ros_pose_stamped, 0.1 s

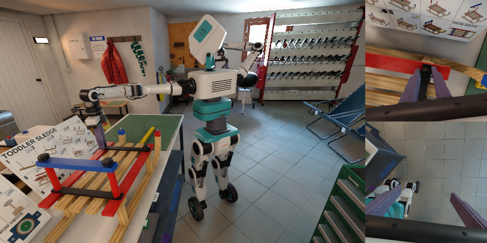R 321 -299 367, 0 0 -100, 0 -100 0, 128. L -105 788 171, 0 0 -100, 95 -30 0, 29. Base. Camera -948 746 602, 82 -41 -40, -46 -89 -4
right_pose: {position: {x: 0.3211, y: -0.2993, z: 0.3666}, orientation: {x: -1.000, y: 0.000, z: 0.000, w: 0.000}}
right_gripper: {position: 0.1280}
left_pose: {position: {x: -0.1046, y: 0.7878, z: 0.1712}, orientation: {x: -0.807, y: -0.590, z: 0.000, w: 0.002}}
left_gripper: {position: 0.0287}
base: {forward: 0.0000, left: 0.0000, turn_left: 0.000}

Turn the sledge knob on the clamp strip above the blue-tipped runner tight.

right_pose: {position: {x: 0.3207, y: -0.2998, z: 0.3666}, orientation: {x: -1.000, y: 0.000, z: 0.000, w: 0.000}}
left_pose: {position: {x: -0.1065, y: 0.7851, z: 0.1712}, orientation: {x: -0.892, y: -0.453, z: 0.000, w: 0.002}}
left_gripper: {position: 0.0208}
